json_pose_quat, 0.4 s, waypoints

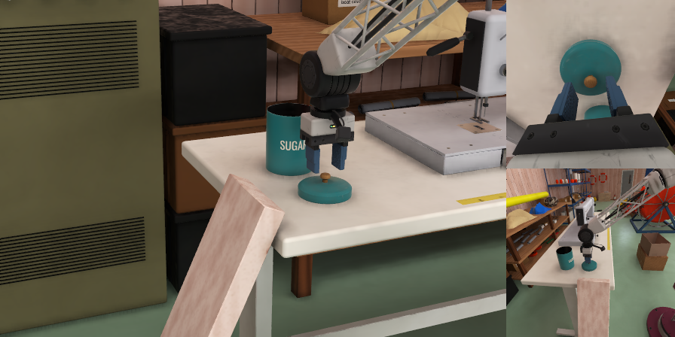R 871 30 66, 0 0 -100, 0 100 0, 46. Camera -476 758 620, 86 -36 -35, -39 -92 1
{"arm": {"position": [0.871, 0.030, 0.066], "rotation": [0.000, 0.000, 1.000, 0.000], "gripper": 0.046}}

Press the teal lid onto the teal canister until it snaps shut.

{"arm": {"position": [0.871, 0.030, 0.043]}}
